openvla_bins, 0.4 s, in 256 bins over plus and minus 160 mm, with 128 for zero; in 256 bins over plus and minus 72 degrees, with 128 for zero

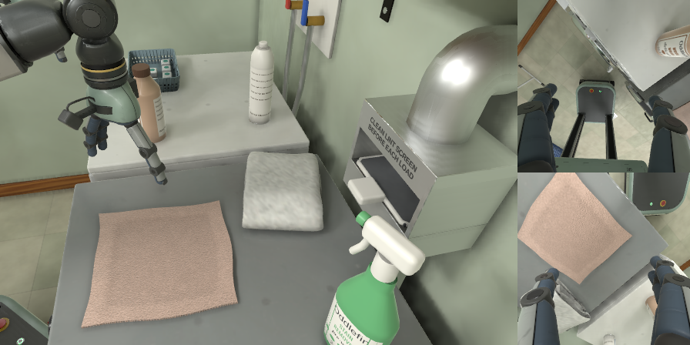R -224 -21 627, -4 76 65, -86 -36 36, 126, tips 0 -75 146, 12 74 147, -12 74 147. L -490 -279 822, -4 76 65, 86 36 -36, 126, tips 0 75 145, 12 -74 147, -12 -74 147. Camera 563, 5 -76 -65

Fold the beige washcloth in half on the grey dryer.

128 127 129 128 131 131 246 128 134 130 128 123 130 128 123 130 127 127 129 128 128 128 255 128 128 128 128 128 128 128 128 128
